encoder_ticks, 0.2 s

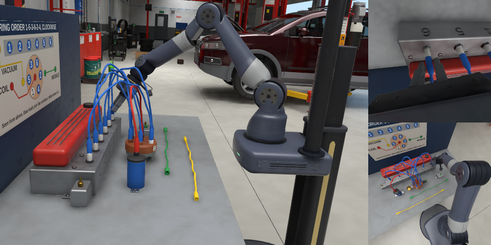R joints 23 48 74 41 38 -72, 662 -159 950, 54 20 -82, -35 94 0, 23. Torso joints 518. Base. Camera 456 1227 1293, -6 -96 -27, -100 5 6
2309,2598,2888,2509,2475,1233,23,518,0,0,2048

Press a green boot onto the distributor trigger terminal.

2314,2590,2893,2508,2479,1232,29,518,0,0,2048
